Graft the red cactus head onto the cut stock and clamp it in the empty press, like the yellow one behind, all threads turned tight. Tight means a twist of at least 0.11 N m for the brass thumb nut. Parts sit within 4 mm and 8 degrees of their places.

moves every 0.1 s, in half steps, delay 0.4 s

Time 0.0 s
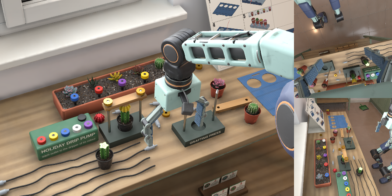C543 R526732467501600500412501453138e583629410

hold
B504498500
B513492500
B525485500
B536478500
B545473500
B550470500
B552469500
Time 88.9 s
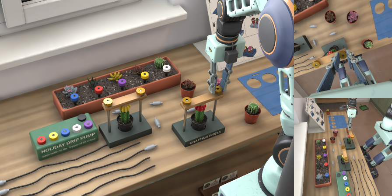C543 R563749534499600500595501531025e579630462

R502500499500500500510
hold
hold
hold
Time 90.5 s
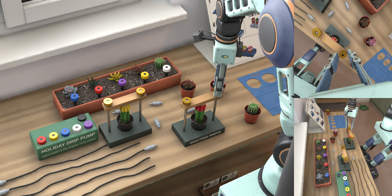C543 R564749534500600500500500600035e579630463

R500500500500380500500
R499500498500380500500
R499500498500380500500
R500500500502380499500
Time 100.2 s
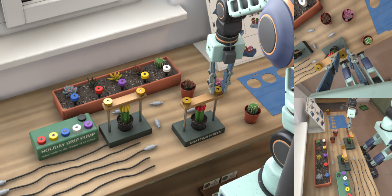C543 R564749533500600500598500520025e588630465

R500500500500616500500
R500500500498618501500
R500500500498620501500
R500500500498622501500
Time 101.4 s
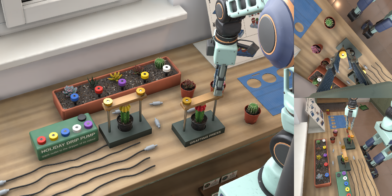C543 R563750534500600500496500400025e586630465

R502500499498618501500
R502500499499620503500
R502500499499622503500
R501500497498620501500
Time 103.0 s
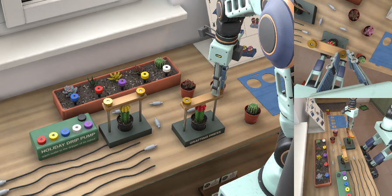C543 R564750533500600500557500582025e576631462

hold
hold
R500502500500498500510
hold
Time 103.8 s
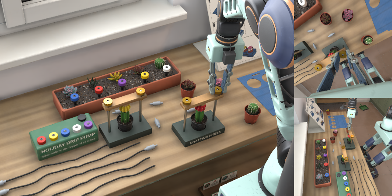C543 R564750533500600500598500520026e569633459

R500500500500406500500
R501500502500384500500
R500500500502380499500
R500500500502380499500
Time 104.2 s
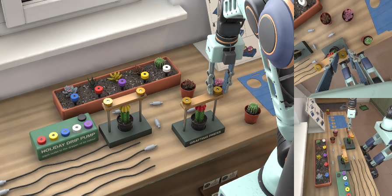C543 R564750534500600500598500520035e569633459

R500500500500380500500
R500500500500382500500
R500498500500380500500
R499498498500380500500
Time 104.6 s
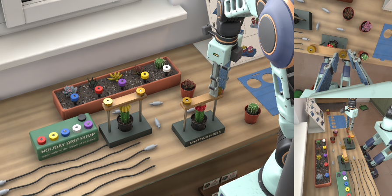C543 R564750534500600500553500585035e575631461

R500500500502380499500
R500502500502380499500
R500500500500380500500
R500500500500380500500
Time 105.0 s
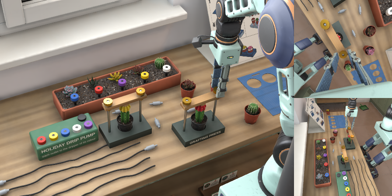C543 R564750533500600499467501595035e579630463

R500500500500380500500
R500500500502378499500
R500500500502380499500
R502500499502382499500
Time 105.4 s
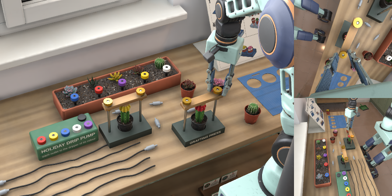C543 R563750533500600500406500533035e582630464

R501500502500380500500
R500498500500380500500
R500500500502380499500
R500500500502378499500
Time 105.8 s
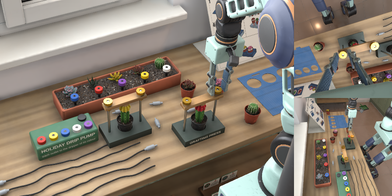C543 R563750533500600500415500447035e585630464

R498500501502378499500e498500501
R500500500502380499500
R500500500502380499500
R501500502502380499500
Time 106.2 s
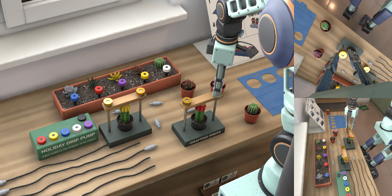C543 R564750533500600500488500401035e586629465

R500500500501380497500
R500500500501380497500
R500500500500388500500
R500500500500430500500
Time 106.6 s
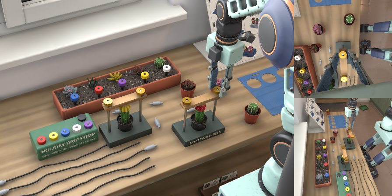C543 R564750533499600500571501430035e587629465

R500500500500474500483
hold
hold
hold
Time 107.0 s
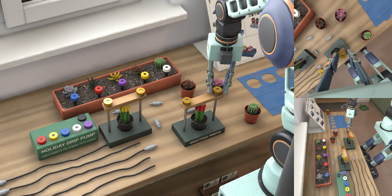C543 R564750534500600500600500509035e588629466

R500500500500508500500
R500500500500548500500
R500500500500590500490
R500500500499610503500
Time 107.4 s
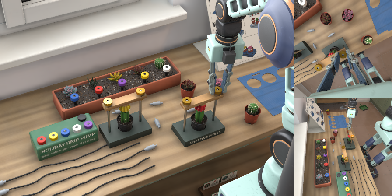C543 R564750534500600500598500520025e588629466

R500500500499612503500
R500500500498614501500
R500500500500614500500
R500500500500616500500
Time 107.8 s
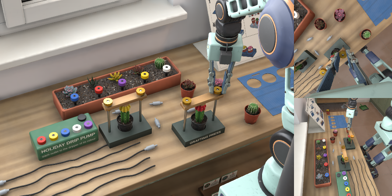C543 R563750534500600500599500486025e588629466

R500500500498616501500
R500500500499614503500
R500500500499614503500
R500500500498614501500
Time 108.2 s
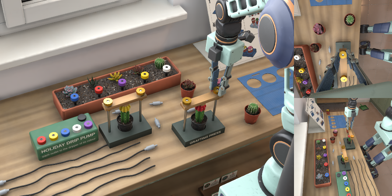C543 R563750534500600500555500417025e587629465

R500500500498612501500e487502496
R500500500498612501500
R500500500498614501500
R500500500498616501500
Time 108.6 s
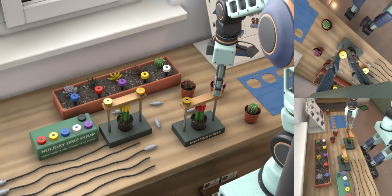C543 R563750534500600500473500404025e586629465

R500500500498616501500
R502500499499614503500
R502500499499612503500
R500500500498614501500
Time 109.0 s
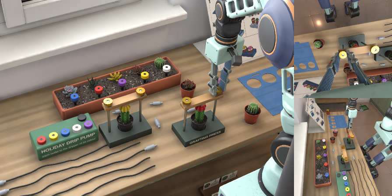C543 R563750534500600500410501456025e584630464

R500500500498614501500
R500500500500614500500
R500500500500614500500e483502493
R500500500500614500500
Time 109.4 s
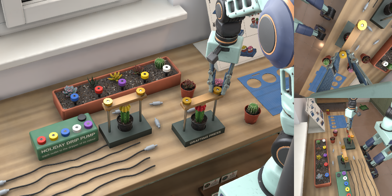C543 R564750534500600500408500539025e582630464

R500500500500614500500
R500500500498614501500
R500500500498614501500
R500500500500614500500
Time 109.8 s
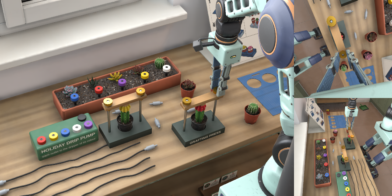C543 R564750534500600500469500595025e579630463

R500500500500614500500
R500502500498614501500e459510490
R502502499498610501500e418526481
R502502499500586500500e399538478
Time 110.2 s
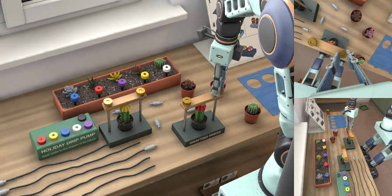C543 R564750534500600500551500586025e576631462

R502504499499562498500e386552480
R502504499499554498500e370574483
R504504498498550496500e358602490
R503504501499540498490e379604497
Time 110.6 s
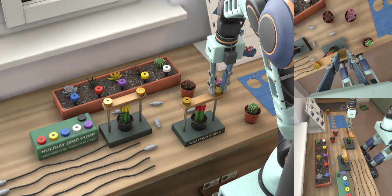C543 R564750534499600500596501528025e566634459

R503504501501522497490
hold
R503504501499502498500
hold
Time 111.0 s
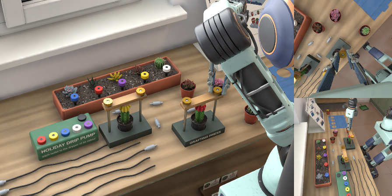C543 R563750533499600500597501477027e541648455

hold
hold
R502504499499500498510
R502504499499500498508
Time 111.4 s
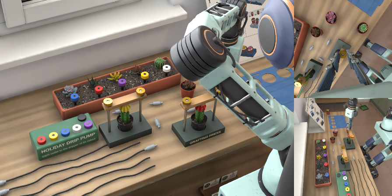C543 R563750533499600501595501468027e533656455

hold
hold
R503500501500480500500e488510504
R500500500500440500500e499500503
R498500501500408500500
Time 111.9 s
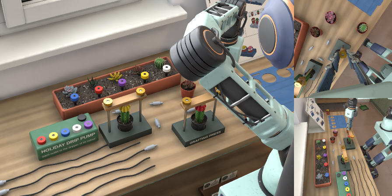C543 R563750533500600500595500467033e533656455

R500498500500396500500
R500498500500414500500e554450499
R498500501500456500500
R498500501500488500483
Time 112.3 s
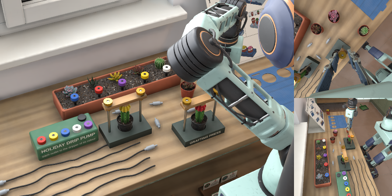C543 R564750533500600500599500487035e532657455

hold
hold
hold
hold
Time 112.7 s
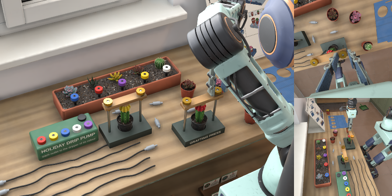C543 R564750534500600500590500544035e541648456

hold
R502500499500520500500
R502500499500562500500
R500500500500574500500
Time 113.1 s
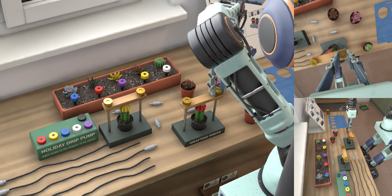C543 R563750534500600500590500544027e541648456

R500500500500544500500
hold
hold
R500500500500500500514
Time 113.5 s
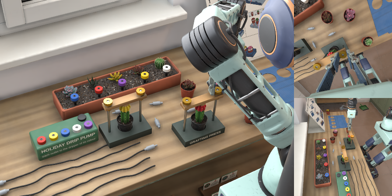C543 R563750533499600500598501517027e538650455

hold
hold
hold
hold
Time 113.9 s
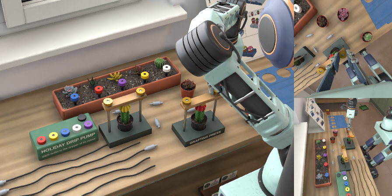C543 R563750533499600500600501506026e536653455

hold
R500488500
R502472499500498500500
R504446494500492500500
R507428483500486500500
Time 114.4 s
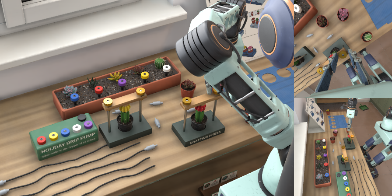C543 R563750533499600500600501506040e536653455

R511422469500476500500
R515430463499468498500
R516438460499466498500
R515448463500470500500
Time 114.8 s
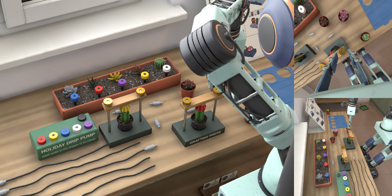C543 R564744533499600500600501508040e537651453

R511462474500478500500
R506478486497486499500
R502490495
hold
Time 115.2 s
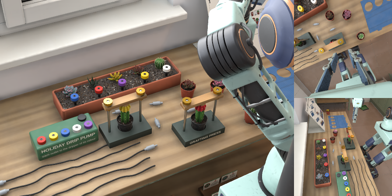C543 R567727525500600501595500531040e545645442

R499500498500500500500
hold
hold
hold
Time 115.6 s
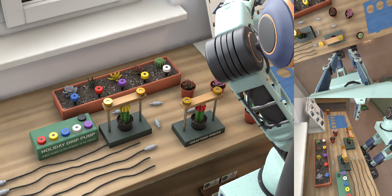C543 R568722522500600500592500540040e548643437

hold
hold
hold
hold
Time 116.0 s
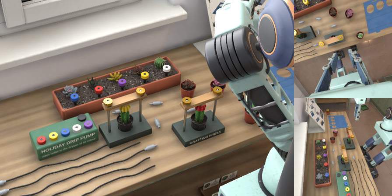C543 R568722522500600500592500540040e548643437

hold
hold
hold
hold
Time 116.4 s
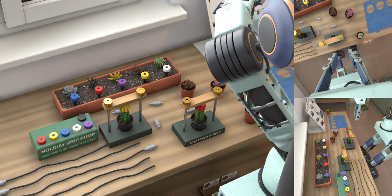C543 R568722522500600500592500540040e548643437

done
